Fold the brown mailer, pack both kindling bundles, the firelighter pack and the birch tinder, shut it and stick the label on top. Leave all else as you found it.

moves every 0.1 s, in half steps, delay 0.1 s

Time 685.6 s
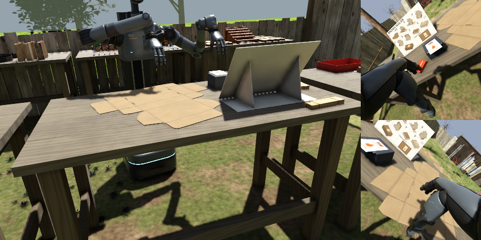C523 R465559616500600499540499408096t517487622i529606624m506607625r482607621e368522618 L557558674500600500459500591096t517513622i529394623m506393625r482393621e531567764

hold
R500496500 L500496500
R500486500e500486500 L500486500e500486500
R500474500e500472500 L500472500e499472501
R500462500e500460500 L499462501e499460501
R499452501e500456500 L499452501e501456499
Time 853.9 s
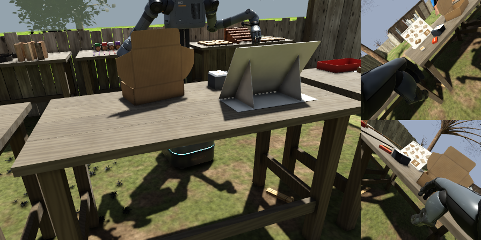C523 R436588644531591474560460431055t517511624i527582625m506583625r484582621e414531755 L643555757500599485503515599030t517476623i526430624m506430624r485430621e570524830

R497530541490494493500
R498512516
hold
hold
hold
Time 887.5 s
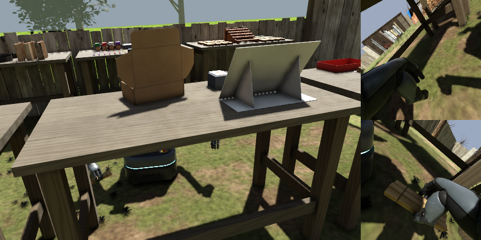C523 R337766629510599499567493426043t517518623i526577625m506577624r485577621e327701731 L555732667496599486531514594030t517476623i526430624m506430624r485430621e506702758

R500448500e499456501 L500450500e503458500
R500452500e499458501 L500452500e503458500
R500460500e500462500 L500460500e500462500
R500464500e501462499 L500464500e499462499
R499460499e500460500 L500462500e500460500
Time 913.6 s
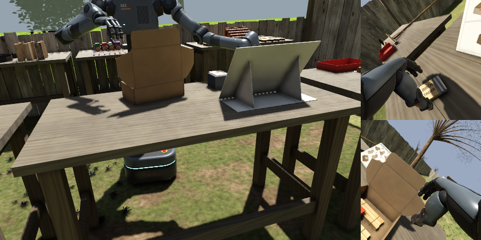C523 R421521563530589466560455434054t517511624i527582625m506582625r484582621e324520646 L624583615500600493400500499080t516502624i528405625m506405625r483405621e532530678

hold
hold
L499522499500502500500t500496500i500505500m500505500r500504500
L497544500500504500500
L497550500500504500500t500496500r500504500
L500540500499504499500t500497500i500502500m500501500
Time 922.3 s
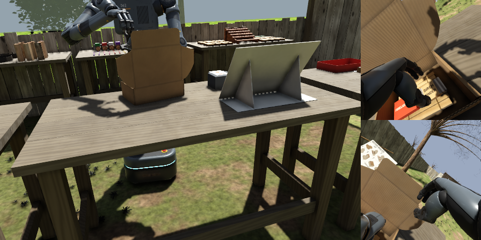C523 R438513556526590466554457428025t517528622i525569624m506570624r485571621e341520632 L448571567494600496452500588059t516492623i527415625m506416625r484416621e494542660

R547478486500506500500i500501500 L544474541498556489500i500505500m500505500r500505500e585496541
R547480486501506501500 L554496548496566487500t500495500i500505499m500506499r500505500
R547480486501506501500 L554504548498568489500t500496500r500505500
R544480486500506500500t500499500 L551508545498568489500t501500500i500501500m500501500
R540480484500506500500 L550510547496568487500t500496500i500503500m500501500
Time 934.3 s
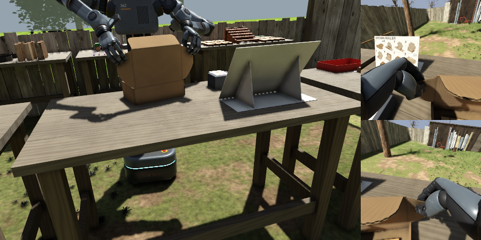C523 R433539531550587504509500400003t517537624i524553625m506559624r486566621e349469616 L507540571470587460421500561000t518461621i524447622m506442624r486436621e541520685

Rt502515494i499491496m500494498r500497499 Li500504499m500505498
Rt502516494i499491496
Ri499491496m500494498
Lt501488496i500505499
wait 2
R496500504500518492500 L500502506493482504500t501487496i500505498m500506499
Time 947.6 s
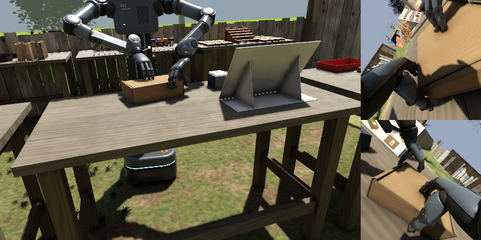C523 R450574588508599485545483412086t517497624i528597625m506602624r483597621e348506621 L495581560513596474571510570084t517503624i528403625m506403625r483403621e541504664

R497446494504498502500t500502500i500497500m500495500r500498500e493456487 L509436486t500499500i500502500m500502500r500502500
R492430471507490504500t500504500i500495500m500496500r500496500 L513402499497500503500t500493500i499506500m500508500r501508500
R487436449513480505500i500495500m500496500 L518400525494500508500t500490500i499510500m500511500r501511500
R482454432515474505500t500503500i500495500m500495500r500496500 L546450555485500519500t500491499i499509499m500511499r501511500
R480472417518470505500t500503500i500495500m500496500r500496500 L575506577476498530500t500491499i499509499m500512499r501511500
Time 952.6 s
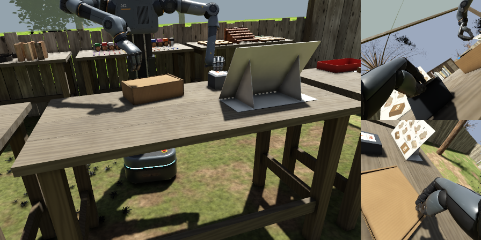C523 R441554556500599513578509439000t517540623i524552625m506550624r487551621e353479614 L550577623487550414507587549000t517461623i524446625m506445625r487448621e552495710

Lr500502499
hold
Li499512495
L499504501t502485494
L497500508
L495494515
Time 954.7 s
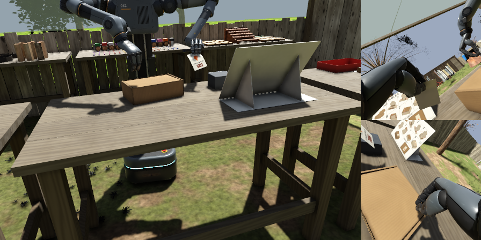C523 R442554555500599513578509439000t516540623i524552625m506550624r487551621e353479614 L515549609493550414504587550000t517459622i524447624m506446625r487450620e553477707

L402496431501494499500
L402496431501496499500
L402494431500496500500
L402496431500494500500
L403496432500494500500
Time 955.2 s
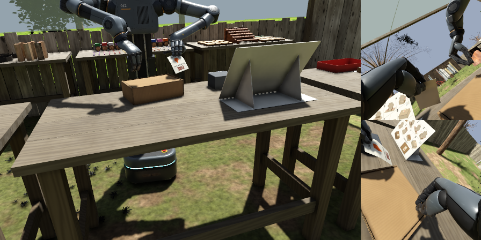C523 R442554555500599513578509439000t516540623i524552625m506550624r487551621e353479614 L488548591498550413501587550000t517459622i524447624m506447625r487450620e551503695

L406498432500494500500e446578422
L413498437500494500500e440564422
L427498448
L446500463501496499500
L474500481
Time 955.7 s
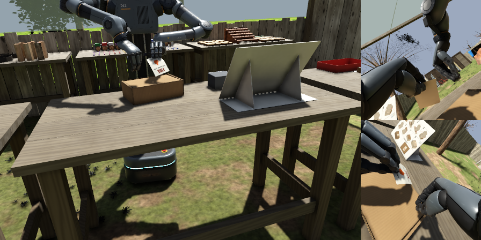C523 R441555555500599513578509439000t516540623i524552625m506550624r487551621e353478614 L463547573502550413499587550000t517459622i524447624m506447625r487450620e536523675

L494500497500500500500
hold
hold
hold
L497524508
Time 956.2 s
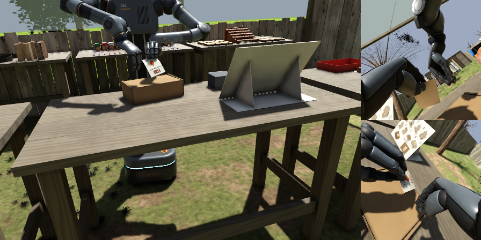C523 R442554556500599513578509439000t516540623i524552625m506550624r487551621e353478614 L459547571503550413498587550000t517459622i524447624m506447625r487450620e533525672

L492546518
L489554527
R506500503 L485552531
R528506515 L486546529
R551512528 L488542525
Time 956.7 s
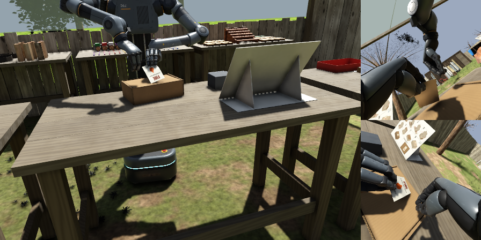C523 R442555556500599513578509439000t516540623i524552625m506550624r487551621e353479614 L457558576503550413499587550000t517459622i524447624m506447625r487450620e530530676

R563514534e540504490 L489540521
R561514533e540504493 L491532517
R559528530e541516494 L495520510
R550546527
R536550521 Lm500507496
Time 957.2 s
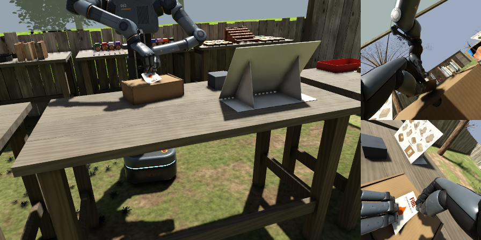C523 R457559564499599513578509439000t516540623i524552625m506550624r487551621e363481612 L455567581503550413499587550000t517459622i524447624m506447625r487450620e527535679

R524548513
R510542507 L500500500
R503536503
R499522501t501506498i500496498
R499512501t502512496i499492497m500497499 Li499512495m500502499
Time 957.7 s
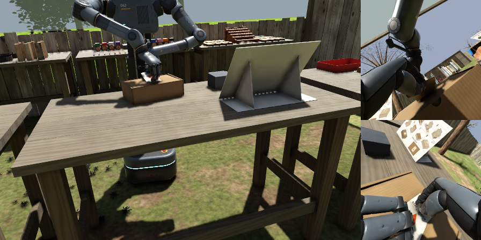C523 R463571567500599513578508439000t516541623i524552625m506550624r487551621e369489612 L455567581503550413498587550000t518460623i524446625m506450623r487450620e527535679

Rt503517493i499489495m500496498
hold
Ri499490496
Rt503516494
hold
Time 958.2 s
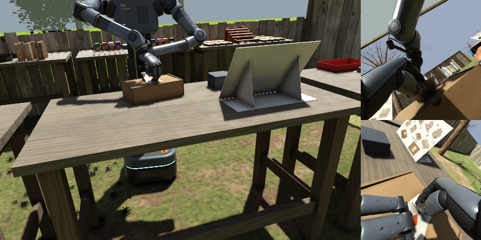C523 R464571566500599513578508439000t516542623i524551624m506549623r487551620e369489612 L455567581503550413498587550000t518460623i524446625m506450623r487450620e527535679

L499500499
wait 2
R496518501
R496526501 Lt501489496i499510496m500501499
R494528503 Lt500496499i500503499m500501500
Lt500501500i500499500m500499500r500499500
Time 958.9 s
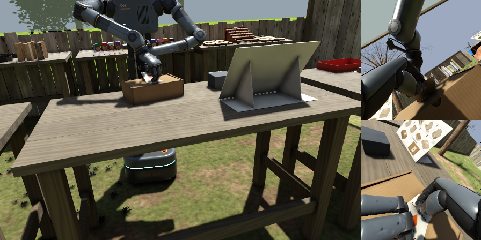C523 R464571566501599512578507438000t516542623i524550624m506548623r487550620e369489612 L455567581503550413498587550000t518460623i524446625m506450623r487450620e527535679

Lt500501500i500498500r500498500
Lt500502500i500498500m500498500r500497500
Li500497500m500497500r500497500
L502502496t500505500i501494500m500492501r499492500
Lt500512500i501489500m500489501r499486501
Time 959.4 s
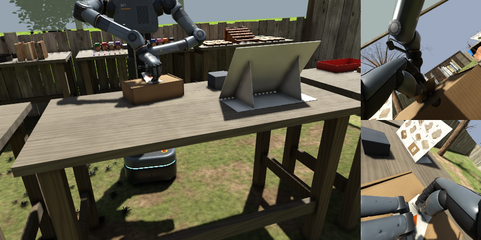C523 R464571566501599512578507438000t516542623i524550624m506548623r487550620e369490612 L454567582503550413499587550001t517463624i524443625m506448623r487447620e527535679

Lt500515499i501490500m500488501
Lt499514499m500491501r499492501
Lt498510499
Lr500498500
L501502501t498502500m500499500
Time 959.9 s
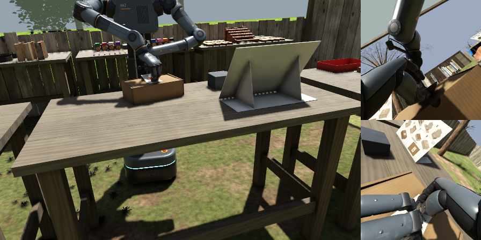C523 R464571566501599512578507438000t516542623i524549624m506548623r487550620e369490612 L454567581503550413499587550031t518480623i525432625m506433624r486433621e527535678

L492502518t498500500
L480502538501500501500t499498500e500506511
L471500554t500497500
L471498560t502499500i500501500r500502500
L486496555507504502500t504494499i500503499m500502499r501506500
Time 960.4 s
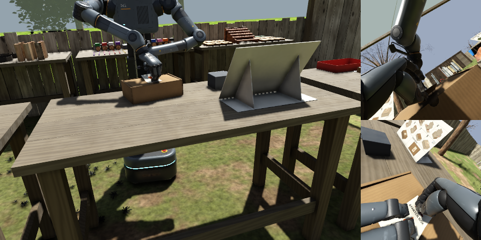C523 R464571567500599513579508439000t516540623i524548624m506547622r487549620e369489612 L452567586504549413498587549032t513480623i525432625m506432625r486432621e526536680

L525494529513508499500t502487498i499507498m500504499r500502500
L571494499520516498500t501498500i500501500m500501500
L601492482524520499500t500498501r500498500
L594500480523518501500t500499500i500500501m500501500
L571514482518514499500t500500501i500499501m500500501
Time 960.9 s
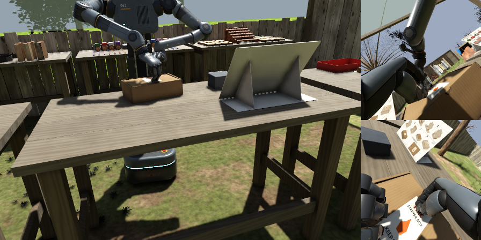C523 R464571567501599512579507439000t516541623i524548624m506548622r487550620e369490612 L462565594495560420505580560023t517474623i525435624m506434624r486434621e540522686

L537530487510508499500t500498500i500501500m500501500e517468501
L513542490t500500501i500499500m500499500
L503530494
L502514496
Lt500505501
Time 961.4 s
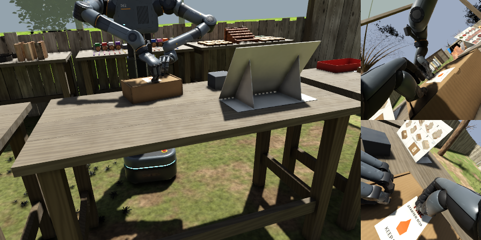C523 R464571567501599512579507439000t516541623i524548624m506548622r487550620e369490612 L471571592490566426509575566018t517469623i525435625m506434624r486434621e545514687

Lt499506501
R493526501 Lt499508501
R491518520503502503500e487498501 L500512494t499509501
R485510542503504503500e469492502 L500516494t499509502
R477508560e455498504 L502516496t499511502
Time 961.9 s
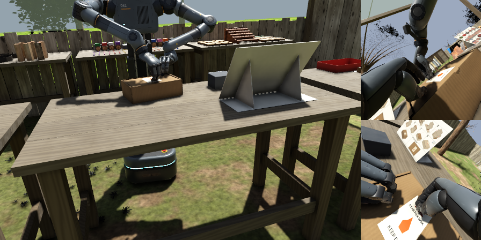C523 R463571569500599512578508438000t516542623i524550624m506549623r487551620e368489612 L471572592490566426509575566016t517467622i525434625m506434624r486434621e545515687

R470508564e449502507 Lt499513503
R466506563e446506510 Lt499515503
R463506557e447504511 Lt499517503
R458506534e454496510 Lt499518503
R455504504 Lt498519503
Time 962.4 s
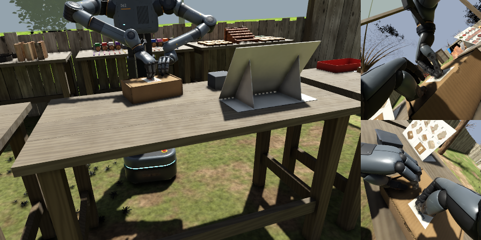C523 R455572586500599513577508437000t516542623i524550624m506549623r487551621e355489614 L471572592490566426509575566016t517466622i525434625m506434624r486434621e545515687

R478504471t503513495i499492497m500498499 Lt498520503
R509504445t501504498i500497499m500500501 Lt498521503
R528504433t501500499i500500499m500501501 L503516497503500500500t499522503
R533506430m500502501 Lt499523502
R532506434
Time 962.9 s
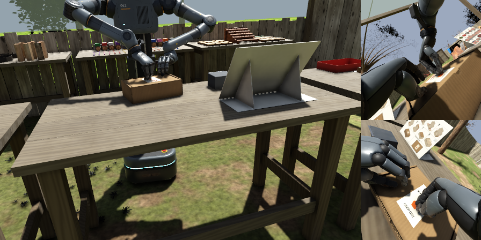C523 R454572576500599513577509437000t516540623i524550624m506548623r487550620e356487614 L471571592489566426509575566017t517468623i525434625m506434624r486434621e545515687

R526506440i500500501e551500493 Lt498524502
R517506462i500500501e533500497 Lt498525502
R506508483e513502499 L501518499t498526502
hold
Rt500503499i500502500 Lt498527502
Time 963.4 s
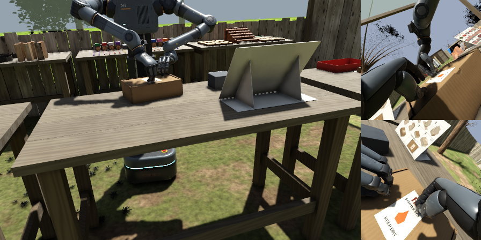C523 R459571566500599513577509437000t516539623i524549624m506549623r487550620e366487612 L471571592489566426509575565018t517469622i525434625m506434624r486434621e545514687

R500504494 L501514499t498527502
R500480494t500502499 L503490500t498528502
R499448496 L504460502t498532501i500496500m500496500r500496500
R486420497t500495500i501506501m500507501r499507501 L512432513t498533498i501491500m500491500r499491500
R472410499t500483502i501514502m500516502r499513501 L519416523t499524496i501490500m500490500r499490500
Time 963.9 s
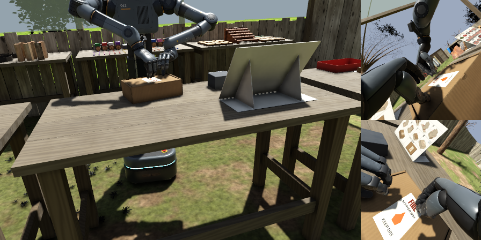C523 R458564565500599513577509437000t516540622i524552624m506551624r487551621e364484612 L472565592490567427509574567045t516493625i525432625m506432624r485432621e547511687

R472434502t500477501i502523501m500519501r498523500e467454506 L515436525t501493500
R479470501t500481501i501515500m500519500r498518500 L511468517t501481501
R483488497i501513499 L511486509t501479501
R486490494m500507499r500505500 L511490506
R486488497t501499500 L511488509
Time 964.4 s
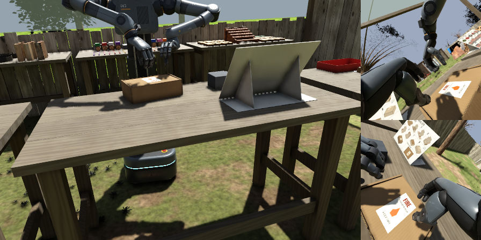C523 R452552565500599513577509437042t516516624i526575625m506575625r485575621e357475613 L476553597490567427509574566047t517487624i526424625m506423624r485423621e552498691

R484486501i500501500m500501500 L510486513t500498500e502494526
R484486501t501501500i500499500 L508486514e500508541
R484486501 L498490513501502501500e495536562
R486488500 L493488510500504503500e479572588
R484486498 L512484510499500501500e459590623
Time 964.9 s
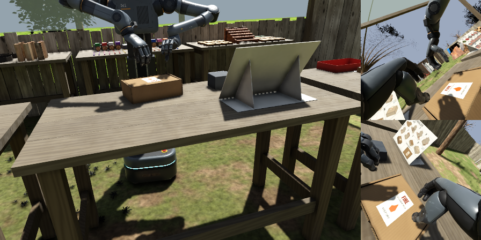C523 R448548565500599513577509437044t517516624i526577625m506577625r485577621e353472614 L477550600488568427510574567044t517484624i526424625m506423624r485423621e552499700

R475476496 L533474518497496497500e433594648
R465468498 L542466527e421578640
R470476501 L530472521e444540586
L513488507e476514530
R499502496 Le494506505
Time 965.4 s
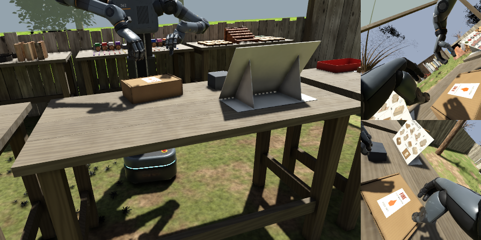C523 R441542565500599513577508437044t517517624i526577625m506577625r485577621e347469616 L483543605490567427509574567044t517484624i526424625m506423624r485423621e538518732

hold
hold
hold
R498498504
R498498504
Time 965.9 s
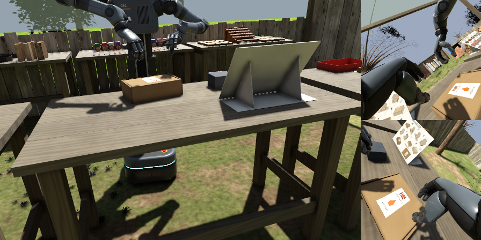C523 R441542564500599513577509437044t517517624i526577625m506577625r485577621e347469617 L484544605490567427509574566044t517484624i526424625m506423624r485423621e537519732

hold
hold
hold
hold
hold
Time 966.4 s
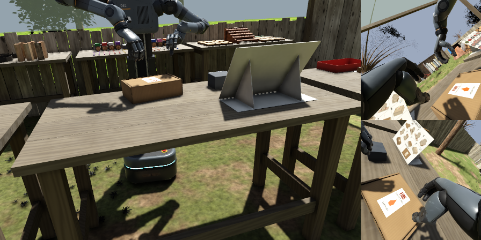C523 R441542565500599513577509437044t517517624i526577625m506577625r485577621e347469617 L484544604490567427509574567044t517484624i526424625m506423624r485423621e537519732

hold
hold
hold
hold
hold
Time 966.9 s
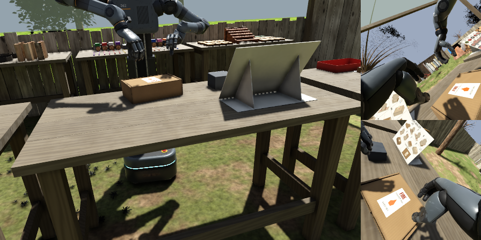C523 R441542565500599513577509437044t517517624i526577625m506577625r485577621e347469617 L484544604490567427509574567044t517484624i526424625m506423624r485423621e537519732

hold
hold
hold
hold
hold
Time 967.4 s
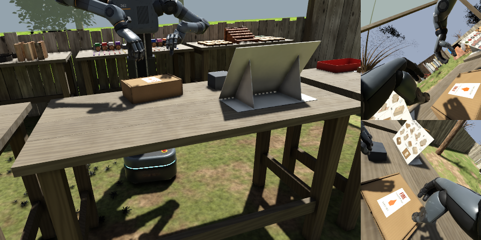C523 R441542565500599513577509437044t517517624i526577625m506577625r485577621e347469617 L484544604490567427509574567044t517484624i526424625m506423624r485423621e537519732

done
